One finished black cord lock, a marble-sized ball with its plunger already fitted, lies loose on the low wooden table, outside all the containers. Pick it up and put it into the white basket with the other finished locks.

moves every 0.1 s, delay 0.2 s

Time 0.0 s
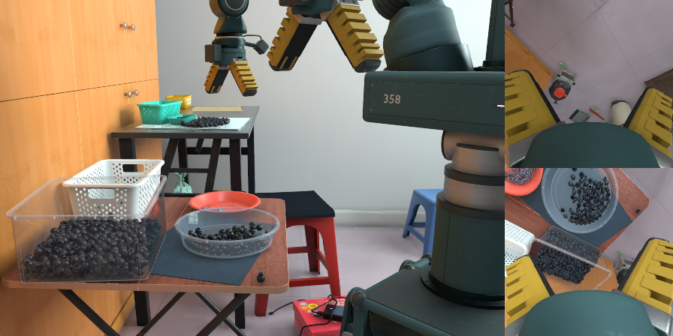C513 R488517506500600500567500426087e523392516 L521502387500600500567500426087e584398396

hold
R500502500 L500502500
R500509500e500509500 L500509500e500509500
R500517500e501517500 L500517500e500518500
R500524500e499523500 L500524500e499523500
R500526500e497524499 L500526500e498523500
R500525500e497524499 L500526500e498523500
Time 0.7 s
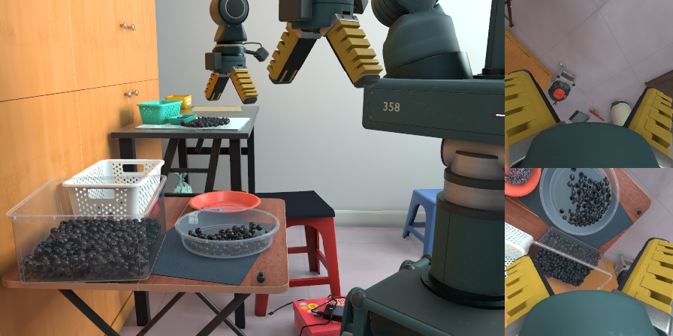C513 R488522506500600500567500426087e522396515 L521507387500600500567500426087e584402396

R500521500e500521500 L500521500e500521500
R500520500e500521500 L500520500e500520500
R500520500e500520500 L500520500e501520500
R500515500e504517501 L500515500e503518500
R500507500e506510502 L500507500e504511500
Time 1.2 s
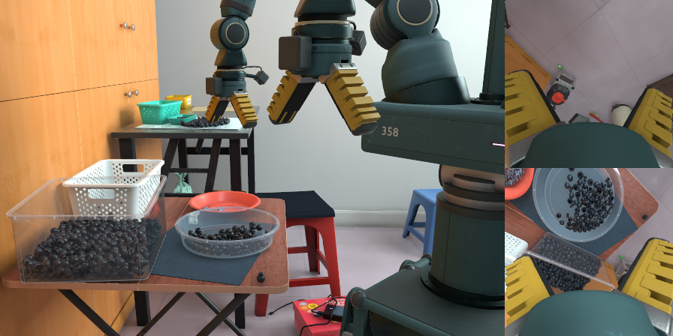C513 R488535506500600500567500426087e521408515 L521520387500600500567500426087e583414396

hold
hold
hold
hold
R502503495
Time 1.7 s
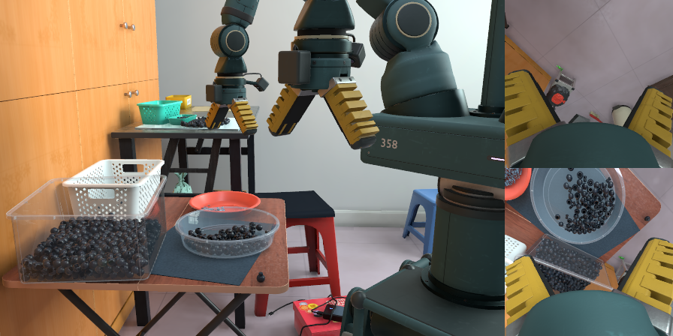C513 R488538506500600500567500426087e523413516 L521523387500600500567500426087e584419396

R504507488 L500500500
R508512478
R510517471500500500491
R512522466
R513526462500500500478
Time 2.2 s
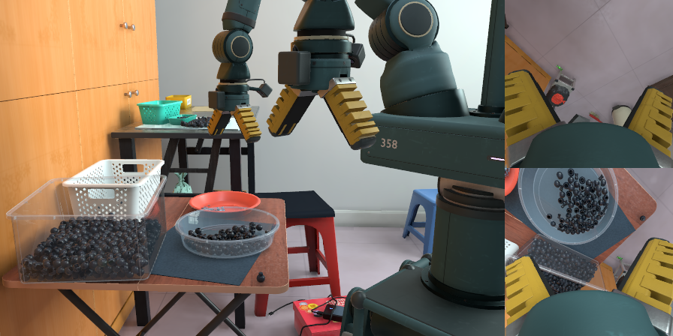C513 R490542499500600500567500426087e520414512 L521523387500600500567500426087e584419396

R514528461
R514530462500500500475
R513532465
R512535466500500500486
R511538468
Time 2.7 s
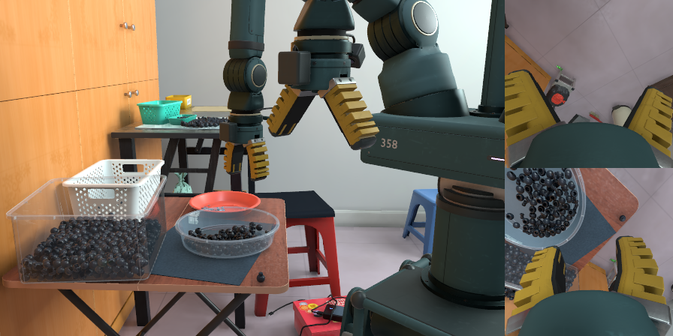C513 R498557479500600500567500426054e510423488 L521523387500600500567500426087e584419396

R511540471500500500493
R509540475
R507540479
R506536484
R505531489
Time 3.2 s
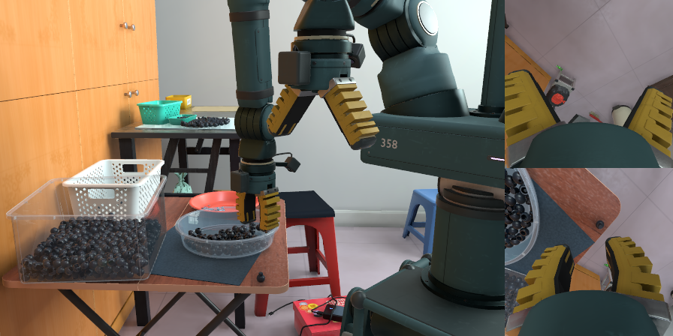C513 R503578463500600500567500426038e505443460 L521523387500600500567500426087e584419396

R502523494
R501517496
R500508498
R501503500
hold
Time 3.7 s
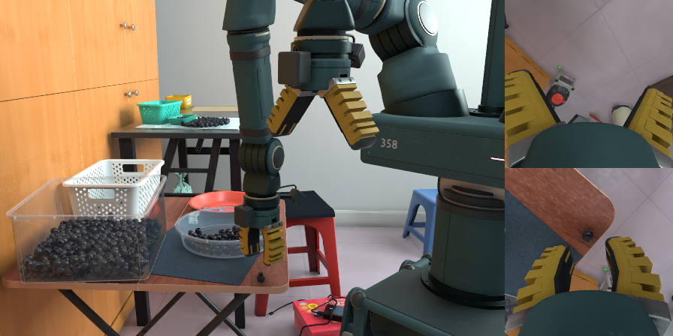C513 R505592459500600500567500426038e504458450 L521523387500600500567500426087e584419396

hold
R498507500
R497515500
R498522500
R499525500
R500521500
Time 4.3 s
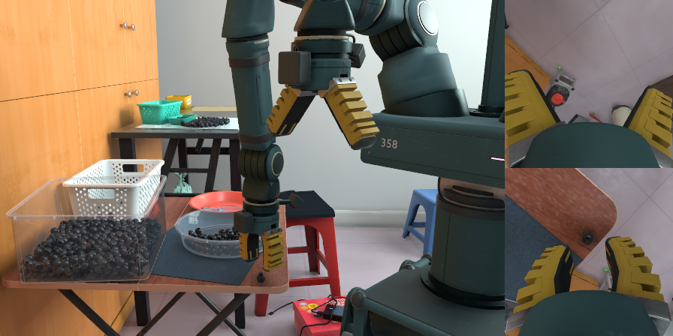C513 R504595459500600500567500426038e503462449 L521523387500600500567500426087e584419396

R500514500
R500506500
R500503500500500500490
R500503500500500500490
R500503500500500500490
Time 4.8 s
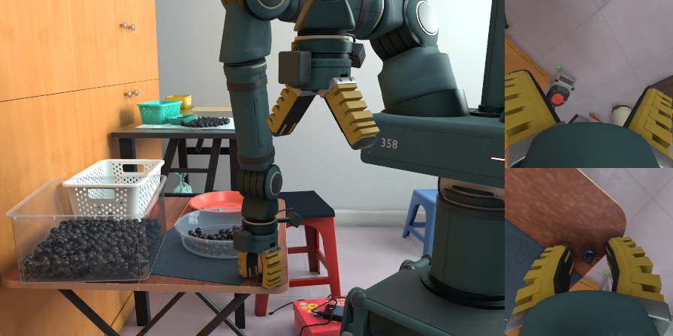C513 R504603459500600500567500426038e502471448 L521523387500600500567500426087e584419396

hold
R500504500500500500490
R500504500500500500490
R500503500500500500490
R500503500500500500490
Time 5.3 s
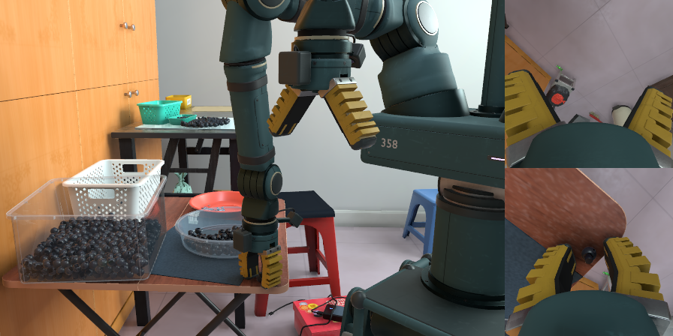C513 R504603459500600500567500426034e502471448 L521523387500600500567500426087e584419396

hold
hold
R500504499500500500482
hold
R501502499
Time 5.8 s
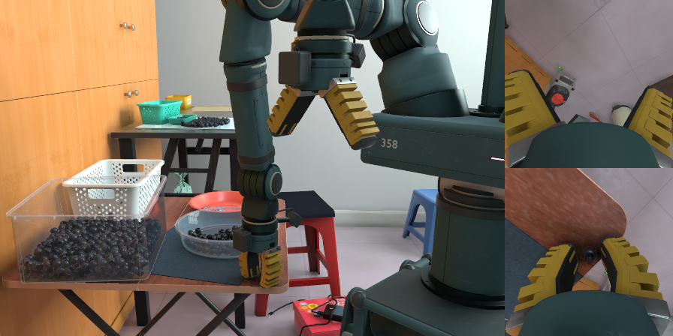C513 R504603459500600500567500426027e502471448 L521523387500600500567500426087e584419396

R501496499
R500488500
R498476502500499500497
R496468504
R496472505
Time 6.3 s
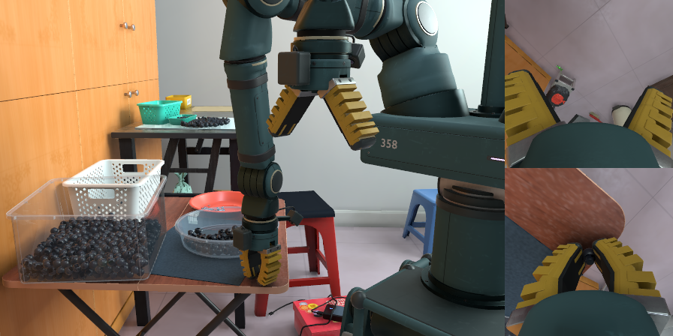C513 R504601459500600500567500426011e502469448 L521523387500600500567500426087e584419396

R496481505
R497491503
hold
R500500500
hold
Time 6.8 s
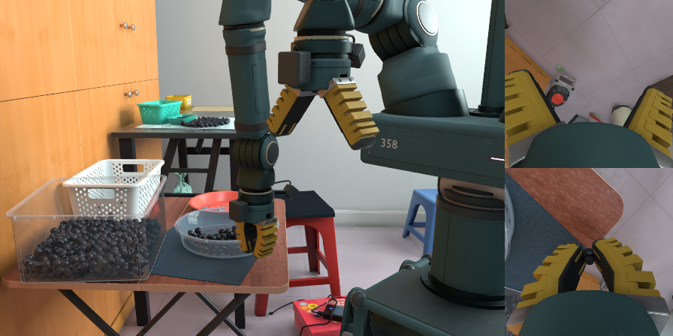C513 R502589461500600500568500426010e502456453 L521523387500600500567500426087e584419396

R500499501
R498494503
R494487506
R488480512501499501500
R482474519501497501500
R475471525502495502500
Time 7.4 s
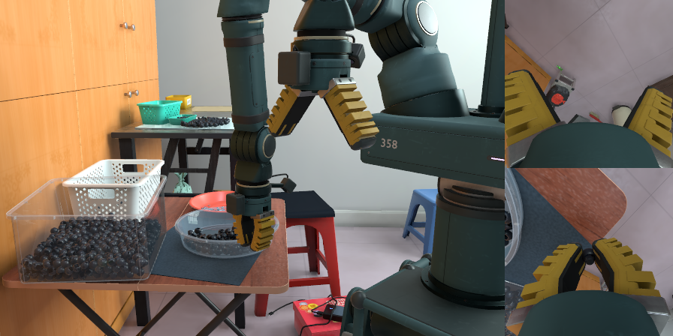C513 R500585463500600500568500427010e502453456 L521523387500600500567500426087e584419396

R471473529503494503500
R468475532504494503500
R467477534504493503500
R466480535504492503500
R465482535505491504500
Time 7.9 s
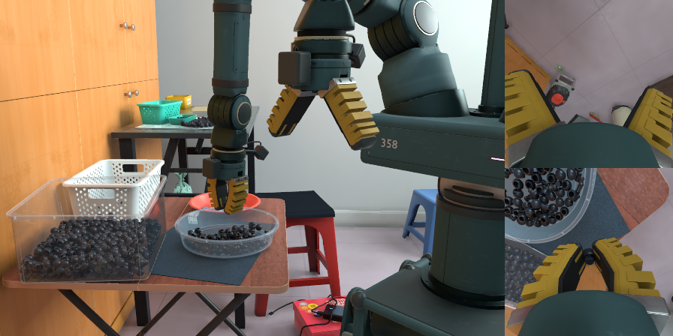C513 R485571478495600505575507434010e502439472 L521523387500600500567500426087e584419396

R465483535505491504500
R465485535505491504500
R465487536505491505500
R464488536505490505500
R464489537506490504500
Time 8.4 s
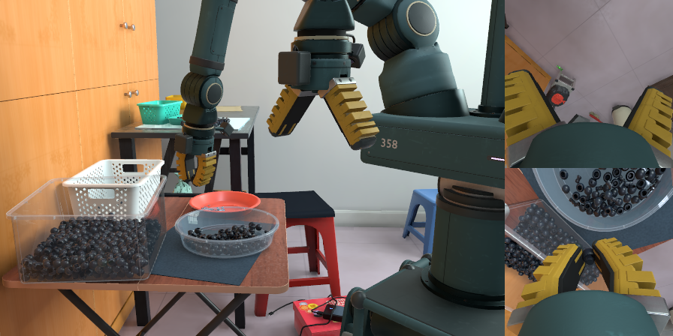C513 R466561497486598512584518448010e502434490 L521523387500600500567500426087e584419396

R464491537506490505500
R463493537505490505500
R463495536505490505500
R463497537505491505500
R463500537505491505500
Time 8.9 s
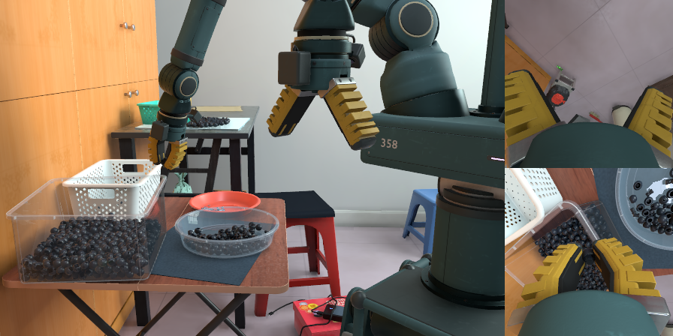C513 R446556517475595518590529467010e500436504 L521523387500600500567500426087e584419396

R464503536505491504500
R463506536504491504500
R463512535504492504500
R464518534504492504500
R467525529504493504500
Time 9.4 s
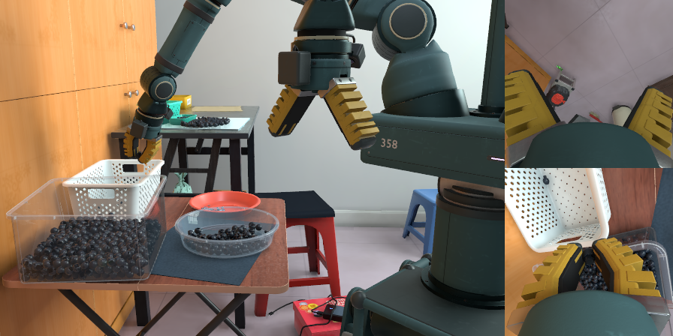C513 R426557537465591521591538486010e497446518 L521523387500600500567500426087e584419396

R470531526503494504500
R474539520502495503500
R478544516502496502500
R482546511
R486545507
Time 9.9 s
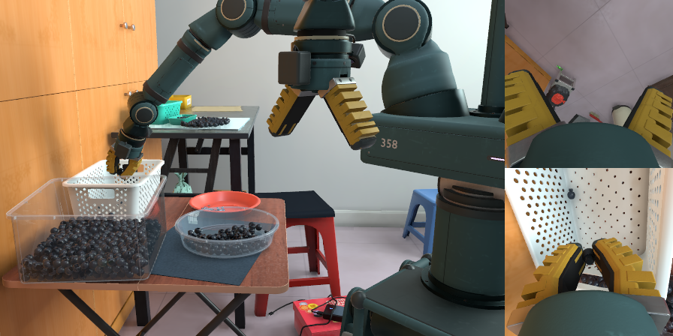C513 R409574551458588522590543498010e493472530 L521523387500600500567500426087e584419396

R490537504
R493528501
R495521500
R497517500
R498510500500500501500
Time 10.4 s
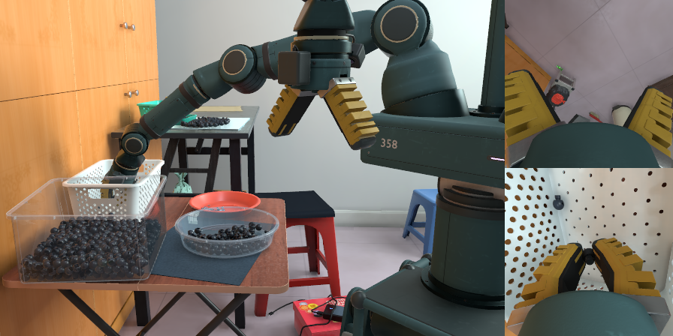C513 R403593555457588522590544500010e495504529 L521523387500600500567500426087e584419396

hold
hold
hold
hold
hold
R500500500500500500521
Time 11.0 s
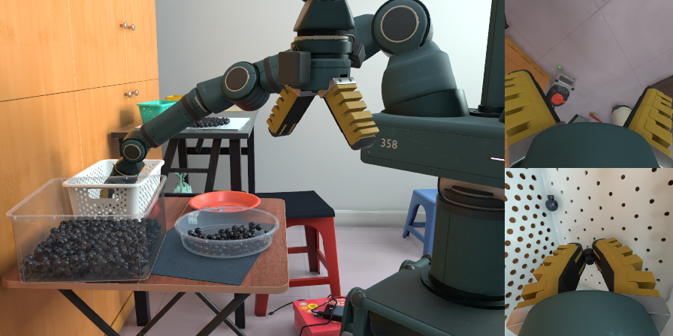C513 R403596555457587522590545500010e496514525 L521523387500600500567500426087e584419396

hold
hold
hold
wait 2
R500497499
R501492498
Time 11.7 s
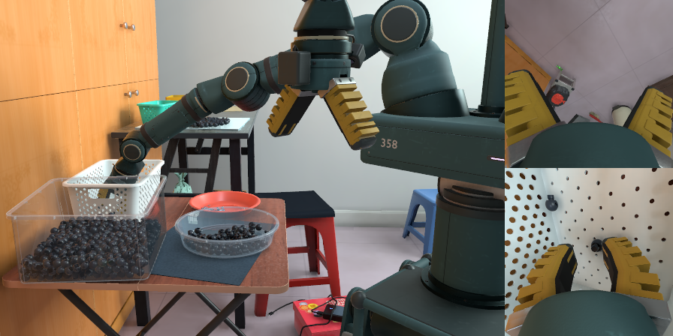C513 R403596555457587522590545500031e496514525 L521523387500600500567500426087e584419396

R504483498
R507474498
R508466497
R510460495
R511456494e501442506
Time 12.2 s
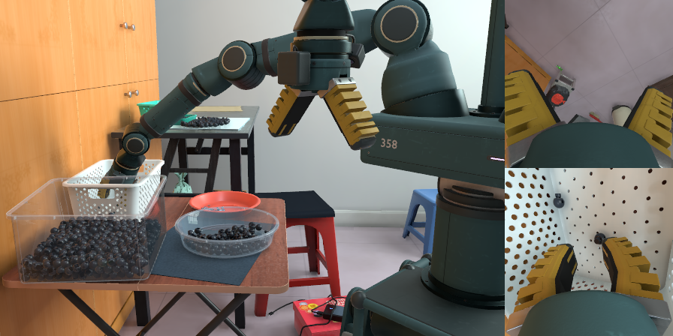C513 R404589554456587523589545500031e494499530 L521523387500600500567500426087e584419396

R511454494
R509458495
R508463495
R506471496
R504479497
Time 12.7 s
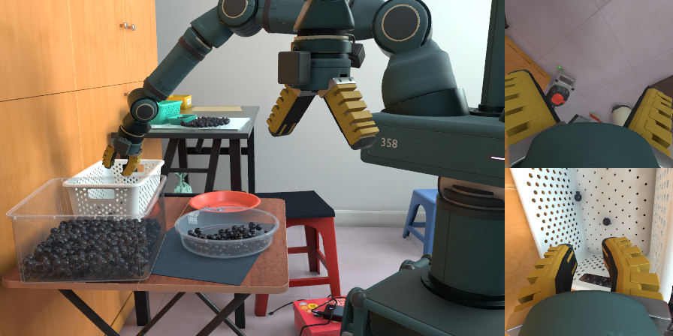C513 R410566552456587522589545500031e495469532 L521523387500600500567500426087e584419396

R502489498
hold
hold
R500500500
hold
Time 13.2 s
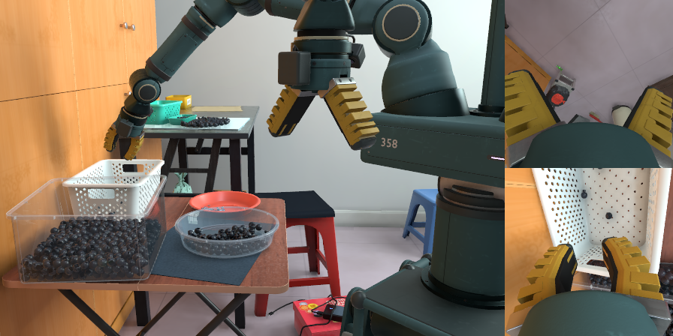C513 R412557550457587522589545500031e497459531 L521523387500600500567500426087e584419396

hold
hold
hold
hold
hold
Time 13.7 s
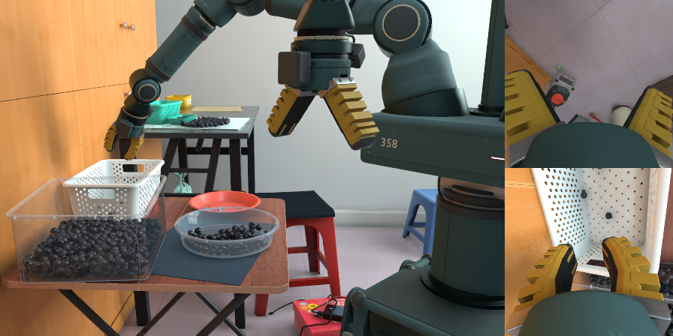C513 R412557550457587522590545500031e497459531 L521523387500600500567500426087e584419396

hold
hold
hold
hold
hold
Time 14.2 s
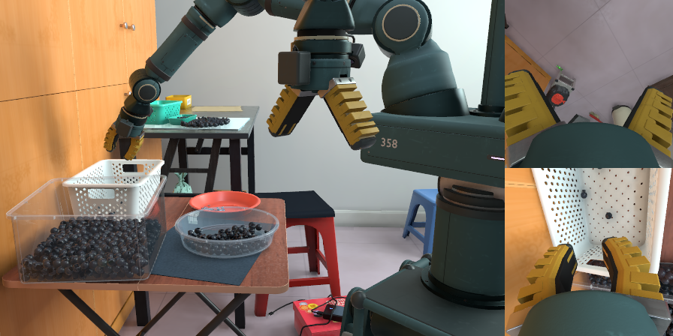C513 R412557550457587522590545500031e497459531 L521523387500600500567500426087e584419396

done
